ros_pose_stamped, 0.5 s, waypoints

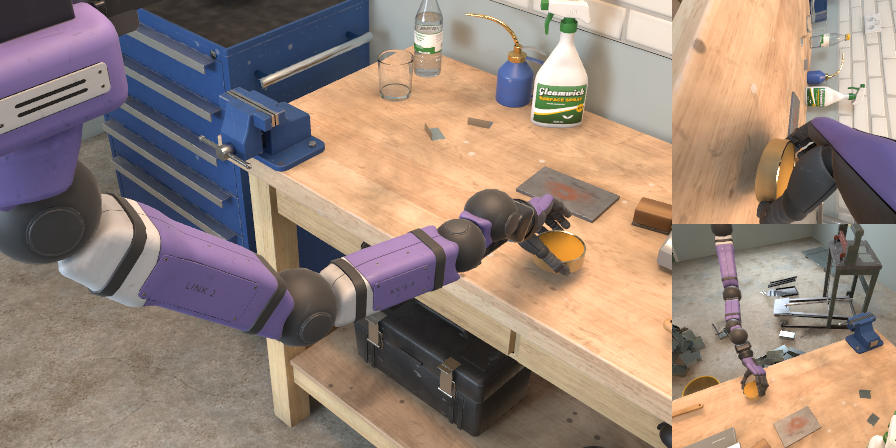R 760 -117 43, 51 -49 -71, 70 72 0, 78, tips 16 2 122, 22 96 121, 4 94 123, -12 92 120, -28 91 103. Base. Camera -254 -704 929, 54 60 -59, 73 -69 -3
pose: {position: {x: 0.7600, y: -0.1173, z: 0.0431}, orientation: {x: 0.348, y: 0.856, z: -0.142, w: 0.355}}
gripper: {position: 0.0781}
thumb: {thumb_x: 0.0157, thumb_y: 0.0019, thumb_z: 0.1224}
index: {index_x: 0.0216, index_y: 0.0958, index_z: 0.1213}
middle: {middle_x: 0.0037, middle_y: 0.0941, middle_z: 0.1230}
ring: {ring_x: -0.0125, ring_y: 0.0918, ring_z: 0.1196}
little: {little_x: -0.0283, little_y: 0.0914, little_z: 0.1034}
base: {forward: 0.0000, left: 0.0000, turn_left: 0.000}

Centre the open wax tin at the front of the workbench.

pose: {position: {x: 0.7655, y: -0.1130, z: 0.0459}, orientation: {x: 0.348, y: 0.856, z: -0.142, w: 0.354}}
gripper: {position: 0.0633}
thumb: {thumb_x: 0.0164, thumb_y: 0.0238, thumb_z: 0.1207}
index: {index_x: 0.0205, index_y: 0.0834, index_z: 0.1230}
middle: {middle_x: 0.0038, middle_y: 0.0871, middle_z: 0.1230}
ring: {ring_x: -0.0125, ring_y: 0.0916, ring_z: 0.1196}
little: {little_x: -0.0283, little_y: 0.0914, little_z: 0.1036}
base: {forward: -0.0002, left: 0.0000, turn_left: 0.000}
